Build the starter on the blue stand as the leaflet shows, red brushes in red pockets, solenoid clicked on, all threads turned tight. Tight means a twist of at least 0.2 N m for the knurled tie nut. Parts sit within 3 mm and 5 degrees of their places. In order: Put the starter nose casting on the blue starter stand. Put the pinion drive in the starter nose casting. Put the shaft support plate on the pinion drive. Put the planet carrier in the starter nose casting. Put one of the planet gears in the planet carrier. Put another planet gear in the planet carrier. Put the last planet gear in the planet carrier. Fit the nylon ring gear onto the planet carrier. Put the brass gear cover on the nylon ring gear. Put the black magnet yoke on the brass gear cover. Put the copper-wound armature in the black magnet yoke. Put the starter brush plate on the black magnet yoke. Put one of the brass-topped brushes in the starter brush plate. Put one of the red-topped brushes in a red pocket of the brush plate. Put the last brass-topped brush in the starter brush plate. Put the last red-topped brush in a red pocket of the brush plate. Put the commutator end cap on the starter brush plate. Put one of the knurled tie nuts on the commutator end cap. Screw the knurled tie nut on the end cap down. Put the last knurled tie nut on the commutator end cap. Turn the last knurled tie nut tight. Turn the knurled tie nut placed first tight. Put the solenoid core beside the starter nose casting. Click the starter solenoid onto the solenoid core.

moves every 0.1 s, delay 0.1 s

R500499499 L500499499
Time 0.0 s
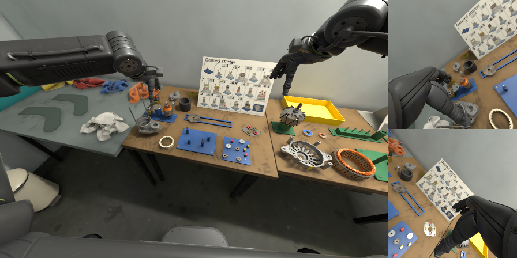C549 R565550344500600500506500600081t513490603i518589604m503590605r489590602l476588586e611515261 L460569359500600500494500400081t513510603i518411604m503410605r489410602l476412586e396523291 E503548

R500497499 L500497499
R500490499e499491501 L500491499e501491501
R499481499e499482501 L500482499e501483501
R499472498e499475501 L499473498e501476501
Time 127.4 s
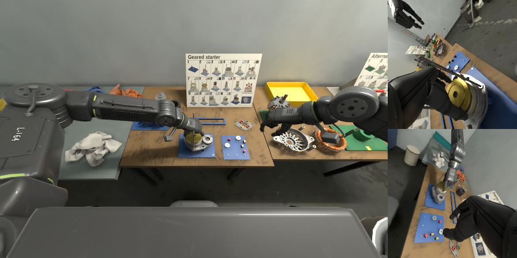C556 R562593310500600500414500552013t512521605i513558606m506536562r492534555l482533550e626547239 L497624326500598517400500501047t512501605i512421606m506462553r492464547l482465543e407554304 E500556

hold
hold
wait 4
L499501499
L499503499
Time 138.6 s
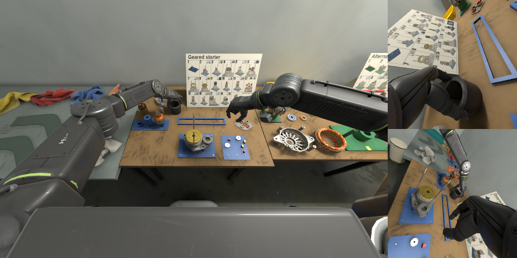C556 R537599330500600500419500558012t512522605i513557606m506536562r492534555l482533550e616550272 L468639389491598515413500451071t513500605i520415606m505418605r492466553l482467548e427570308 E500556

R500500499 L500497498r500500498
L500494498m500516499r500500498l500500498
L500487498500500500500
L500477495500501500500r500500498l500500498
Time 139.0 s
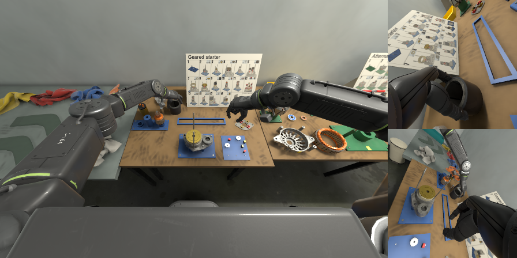C557 R537599330500600500419500558012t512522605i513557606m506536562r492534555l482533550e616550272 L468638389491599515413500451071t513501605i520416606m505419606r492466551l482466546e426570307 E500556

L503468482500504500500
L505462466500508500500e462471495
L507464452500511500500r499499498l500499499e457470490
L509467445500513499500e460474487
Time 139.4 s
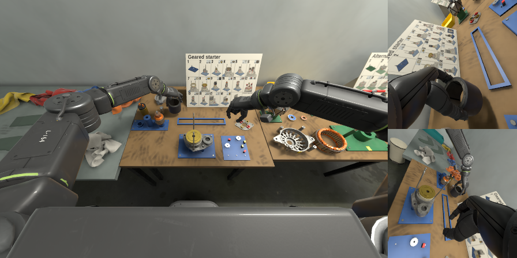C557 R537599330500600500419500558012t512522605i513557606m506536562r492534555l482533550e616550272 L470629382492598516410499456071t513501605i520417606m505419606r492466549l482466544e417564306 E500556

L510470442500514499500e465477486
L511471441499514500500
L511471441499514500500
L511471441499514500500
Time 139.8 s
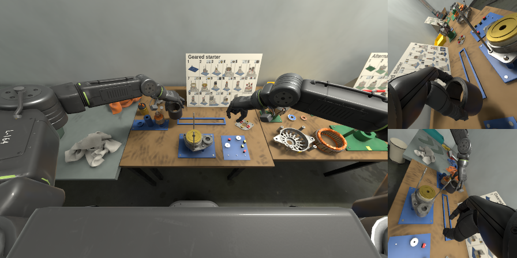C557 R537599330500600500419500558012t512522605i513557606m506536562r492534555l482533550e616550272 L473619362495598517404500471071t513501605i520417606m505419606r491465548l482465544e403554301 E500556

L510472441499515499500
L510472441499515500500e483486487
L512472442499515500500e486486489
L517472444499514500500e492487493
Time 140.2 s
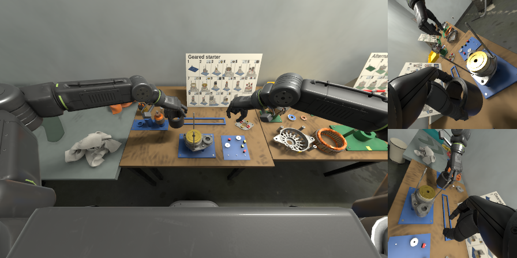C556 R537599330500600500419500558012t512522605i513557606m506536562r492534555l482533550e616550272 L477610342498598518401500488071t513501605i520417606m505419606r491465548l482465544e395549295 E500556

L529477453499511500500e505489504
L541484465499507500500e519491516
L547497479e532495525
L545508490e534504525
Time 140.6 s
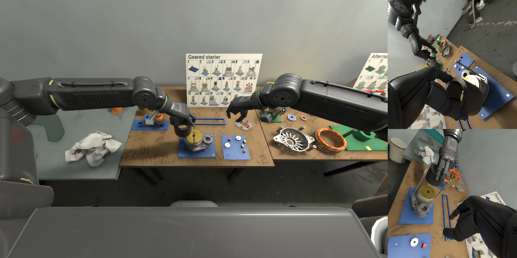C556 R537599330500600500419500558012t512522605i513557606m506536562r492534555l482533550e616550273 L487603327499598518400499500071t513501605i520417606m505419606r491465548l482465544e395544296 E500556

L530515496e526509518
L515516498e514510509
L503511498e505506503
L499506498e502503501
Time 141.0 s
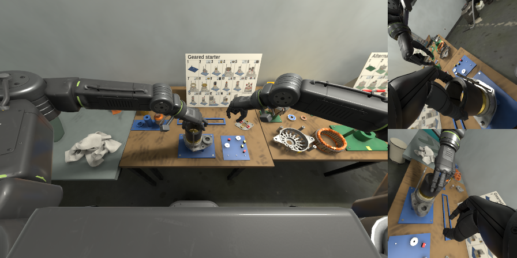C557 R537599330500600500419500558012t512522605i513557606m506536562r492534555l482533550e616550272 L497609326499599517400499501071t513501605i520417606m505419606r491465548l482465544e404546302 E500556

L499501498
hold
hold
hold
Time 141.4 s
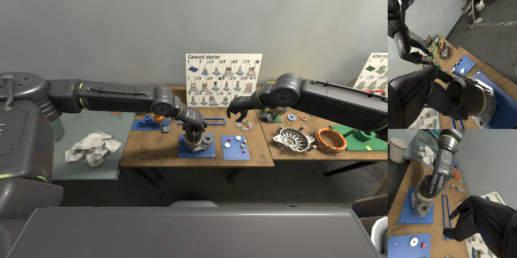C556 R537599330500600500419500558012t512522605i513557606m506536562r492534555l482533550e616550272 L497611326500599517400499501071t513501605i520417606m505419606r491465548l482465544e405547302 E500556

hold
L499497498500500499500
L499497499499501498500
L498497500497501496500
hold
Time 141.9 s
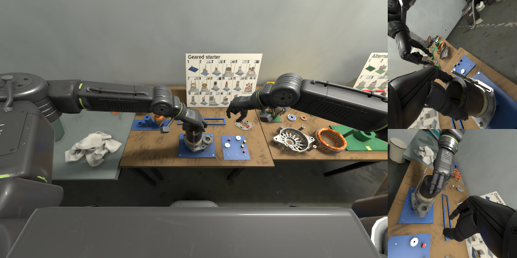C556 R537599330500600500419500558012t512522605i513557606m506536562r492534555l482533550e616550272 L497611326501599516400501501071t513501605i520417606m505419606r491465548l482465544e404547302 E500556

hold
L499500499
L500502499
L500504499i497516502m501516498r500499499l500499499
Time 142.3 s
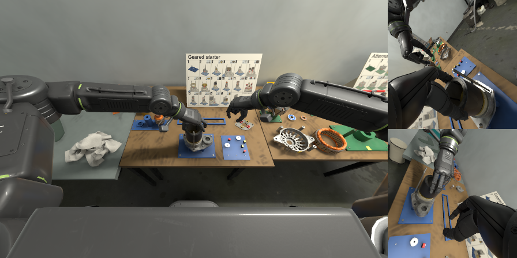C556 R537599330500600500419500558012t512522605i513557606m506536562r492534555l482533550e616550272 L497611326503599514400503502071t513501605i520417606m505419606r491465548l482465544e403548302 E500556

L500503498
L499502498
hold
L499497499
hold
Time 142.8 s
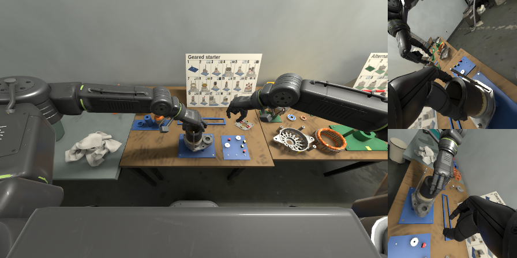C556 R537599330500600500419500558012t512522605i513557606m506536562r492534555l482533550e616550273 L497612326503599514400503502070t511501605i519418606m505419606r491464547l482464543e404549302 E500556

hold
hold
hold
hold
L500496499
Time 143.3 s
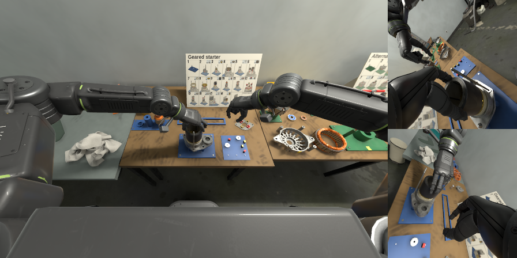C556 R537599330500600500419500558012t512522605i513557606m506536562r492534555l482533550e616550272 L497612326503599514400503502070t512501605i519418606m505419606r491464547l482464543e404549302 E500556

L500495499
L500494499
hold
hold
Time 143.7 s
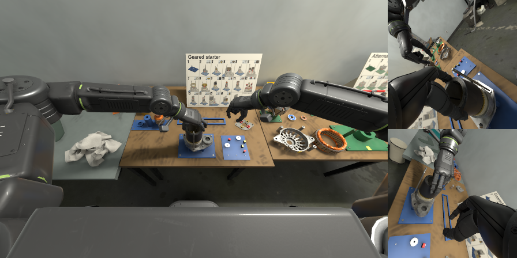C556 R537599330500600500419500558012t512522605i513557606m506536562r492534555l482533550e616550272 L497611326503599514400503502070t513501605i519418606m505419606r491464547l482464543e404549302 E500556

L499497498
hold
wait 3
L500497498502500501500
L500498497
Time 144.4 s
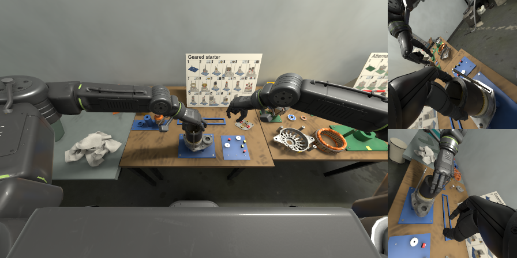C556 R537599330500600500419500558012t512522605i513557606m506536562r492534555l482533550e616550272 L497611326503599514400503502070t513501605i519418606m505419606r491464547l482464543e403549302 E500556

L499500497
L499503498
L499504498
hold
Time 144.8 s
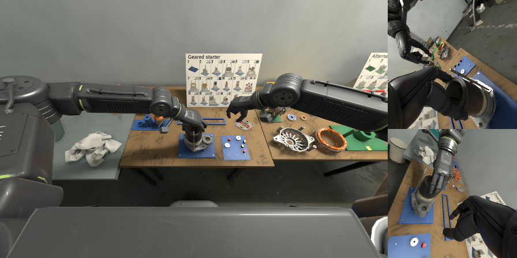C556 R537599330500600500419500558012t512522605i513557606m506536562r492534555l482533550e616550272 L497612326502599516400502502070t513501605i519418606m505419606r491464547l482464543e404549302 E500556

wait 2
L499501499t501476500i499510502m501513500
L499500499500500500500t500492501i500503501m500504500
Lt500501500i500500501m500499500
Lt500501500i500501500m500499500
Lt500501500i499500500m500498500
Lt500501500m500498500
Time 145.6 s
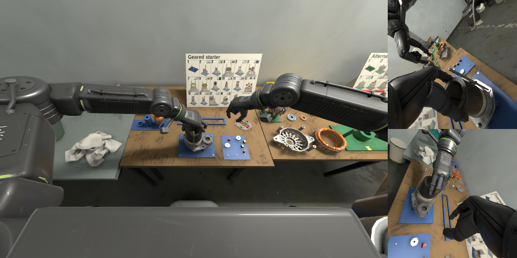C556 R537599330500600500419500558012t512522605i513557606m506536562r492534555l482533550e616550273 L497612326502599516400502502075t512504605i520415606m505417606r491464547l482464543e404549302 E500556

Lt500501500m500498500
hold
L500499499
L500497499i500501500
L499490499
L497483499
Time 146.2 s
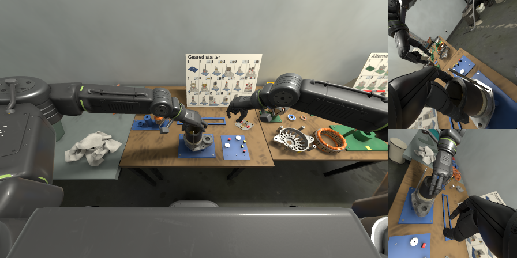C556 R537599330500600500419500558012t512522605i513557606m506536562r492534555l482533550e616550273 L497612326502599516400502502078t512505605i519414606m505415606r491464547l482464543e404549302 E500556

L488477499
L477476499
L465482499t500501500i501496499m500498500r500500501l500501501
L459491499t500502500r500502505l500502504e470495476
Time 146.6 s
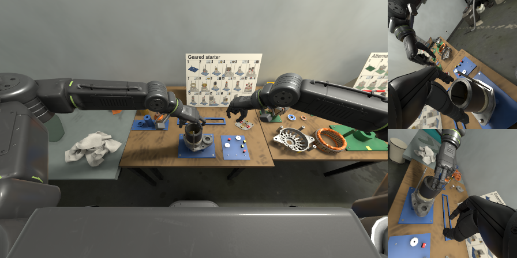C556 R537599330500600500419500558012t512522605i513557606m506536562r492534555l482533550e616550272 L493605326502599516400502502076t512505605i519418607m505415606r491464547l482464543e400546300 E500556

L464497499t500503500r500501504l500501503
L473500499i500497499m500499499l501501504
L485501499r500500502l500500503
Ll500500501
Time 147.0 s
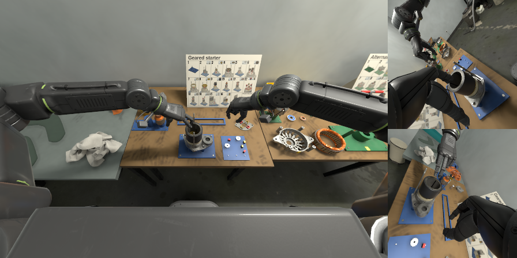C556 R537600330500600500419500558012t512522605i513557606m506536562r492534555l482533550e616550273 L481604327502599516400502502081t512508604i520414605m505413606r491466551l482466546e391546292 E500556

Lr500500502l500500501
Lt500501500r500500502l500500501
hold
R500500499500501500500t500498500i500502500 L499499499t500496500i500501500m500504500r500500502l501501502
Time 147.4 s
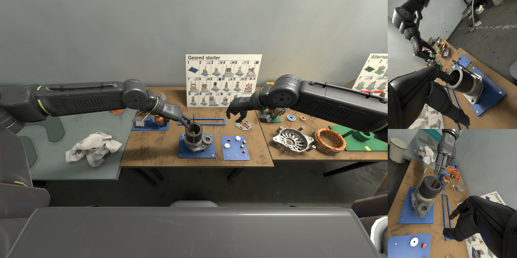C556 R537600330500600500419500558012t512522605i513557606m506536562r492534555l482533550e616550273 L479604327502599516400502502081t512508604i520414605m505413605r492466553l481466548e390546291 E500556

R504505503500507500500t500493500i500507500 L494499505t500489501i500507500m500509500
R509510507500513500500t500487500i500513500 L487500513498500501500t500487501i500510500m500513501
R513514510500519500500t501483500i500516500 L478504524497499501500t500488500m500513500
R514516511501521500500t501482500i500518500 L471508534496499501500t500490500i501508499m500512500
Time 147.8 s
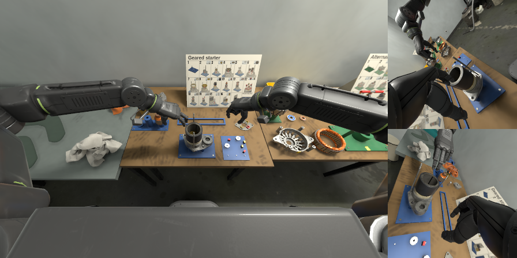C556 R539602332500600500425500566025t512513605i513566606m506536562r492534555l482533550e616551272 L477604330502599515400501502062t512498605i519423606m505423605r492466555l482467550e389546291 E500556

R514517511501522500500t500483500i500516499 L465511540495500501500t500497500i500508500m500505500
R514517511501522500500 L462512543494500501500t500496500i500504500m500504500
R515517511500523500500 L462512544494500501500t500500499i500499500m501500500
R515517512500523500500 L462512544495500501500t501492499i500502500m500504499l500500499
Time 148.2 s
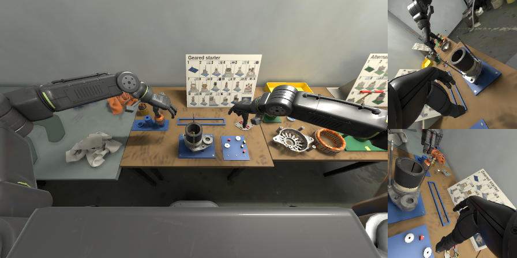C556 R545608336500600500445500584053t512494605i513584605m506536562r492534555l482533550e617553271 L465608344501600507400500501048t512491605i520430606m505431605r492466555l482467550e390550291 E500556

R515517512500523499500 L464514542495500501500t500499500i500502500m500501500l501500500
R515517512501522499500 L467515538495499501500t500493500i500504500m500504500l500500499e521510517
R515517511501522499500e496509506 L477516526t500502500m500499500l500500501e518508514
R515517511501522500500 L487515514i500501500m500499500
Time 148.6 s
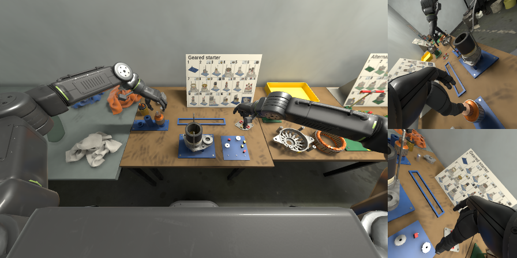C556 R550614341500600500471500596054t512494605i513585605m506536562r492534555l482533550e616556272 L452613358500600500400500501041t513486604i520432606m505434605r492466555l482467550e396554296 E500556

R515516511500522500500 L495511505t500503500
R515517511500522500500 L498507501
R515518511500523499500
R515518512501523499500
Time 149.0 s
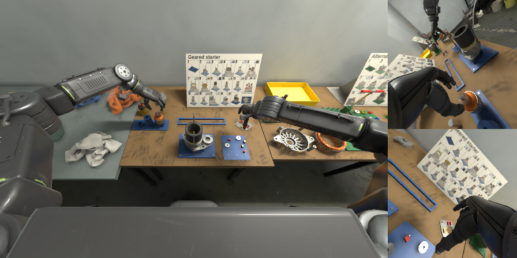C556 R556620345500600500498500600054t512494605i513585605m506536562r492534555l482533550e614559274 L450617361500600500400500501044t513489604i520433606m505433605r492466555l482467550e398556298 E500556

R515518512500523499500
R515517512500522500500
R515517511500522500500
R514517511501522500500
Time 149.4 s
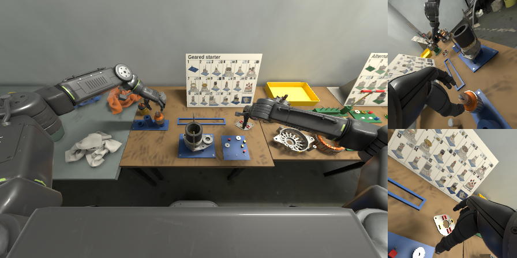C556 R561627349500600499526501597054t512494605i513585605m506536562r492534555l482533550e611563277 L450617361499600500400499501044t513489604i520433606m505433605r492466555l482467550e398556298 E500556

R514517511501522499500e487510513
R515517512501522499500e486509514
R515517512500522499500e485509514
R515517511500523500500
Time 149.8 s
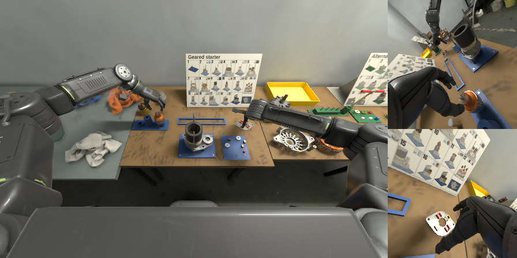C556 R567633354500600500551500586054t512494605i513585605m506536562r492534555l482533550e607567281 L450617361499600500400499500044t513489604i520433606m505433605r492466555l482467550e398556298 E500556

R514518510500522500500
R512518509501521499500e482509515
R509519507500514499500e485504514
R506517505e489502510
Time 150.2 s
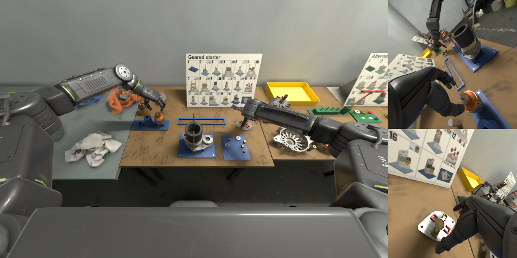C556 R571640358500600500572500570054t512494605i513585605m506536562r492534555l482533550e602571285 L450617361499600500400499500044t513489604i520433606m505433605r492466555l482467550e398556298 E500556

R503513502
R501507500501501500500
hold
hold
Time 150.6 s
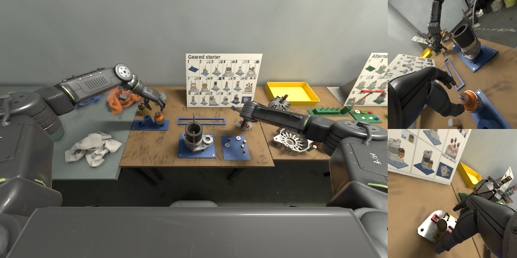C556 R573644359500600500574500567054t512494605i513585605m506536562r492534555l482533550e599571288 L450617361499600500400499501044t513489604i520433606m505433605r492466555l482467550e398556297 E500556

R500500499
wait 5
R501499499
hold
hold
hold
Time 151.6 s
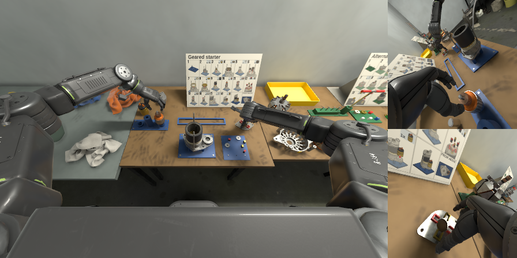C556 R573645359500600500575500567054t512494605i513585605m506536562r492534555l482533550e599571287 L450617361499600500400499501044t513489604i520433606m505433605r492466555l482467550e398556297 E500556

L501507498500501500500
L502514498500501499500
L502521499
L501522499
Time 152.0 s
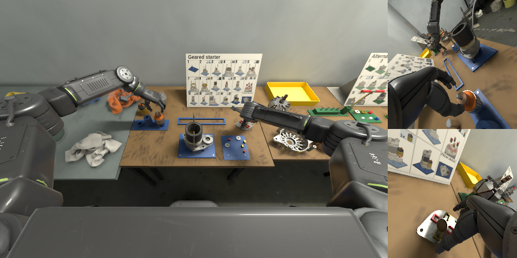C556 R573645359500600500575500567054t512494605i513585605m506536562r492534555l482533550e599571287 L451620361500600500400500501044t513489604i520433606m505433605r492466555l482467550e399557298 E500556

L500520499
L500515499
L500509498
hold
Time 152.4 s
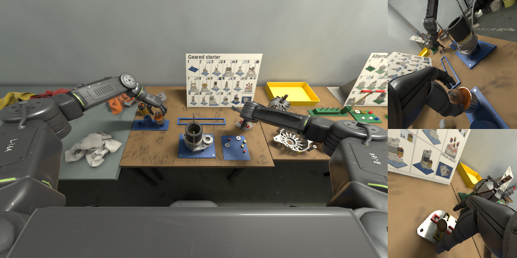C556 R573645359500600500575500567054t512494605i513585605m506536562r492534555l482533550e599571287 L451627361500600500400500501044t513489604i520433606m505433605r492466555l482467550e401561298 E500556

hold
L500499499
hold
Lt500497500i500503500m500502500
Lt500491500i500509500m500508500
L500499500t500488500i500512500m500512500
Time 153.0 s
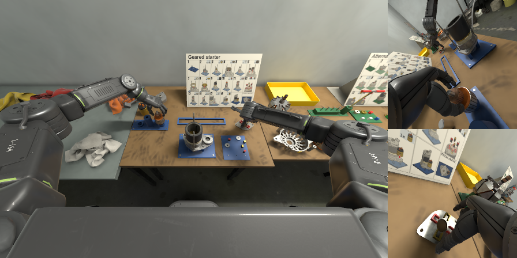C556 R573645359500600500575500567054t512494605i513585605m506536562r492534555l482533550e599571287 L451627361500600500400500501041t513488604i520434606m505434605r492466555l482467550e401562298 E500556

Lt500489500i500513500m500512500
Lt500492500i500510500m500512500
Lt500503500i500502500m500505500
Lt500492498i499505498m500502499l500500499
